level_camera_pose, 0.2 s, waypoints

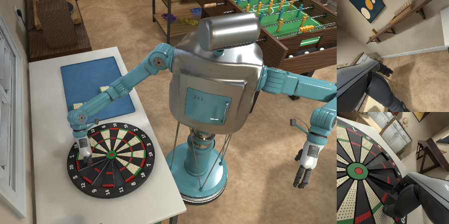R -356 1102 669, -11 99 -4, 35 0 -94, 22, tips 15 21 124, 15 72 126, 6 44 64. L 514 878 497, 0 100 0, 31 0 95, 96, tips 15 12 123, 21 -106 124, 4 -106 125. Base. Camera 1149, 2 74 67, 100 -3 0
R411776417489599496535500406022t500500500i500500500m500500500 L629719374500600500531500595096t500500500i500500500m500500500 B500500500

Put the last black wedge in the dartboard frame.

R411771420489599496535500406025t500497500m500500502 L629719375 B499500500
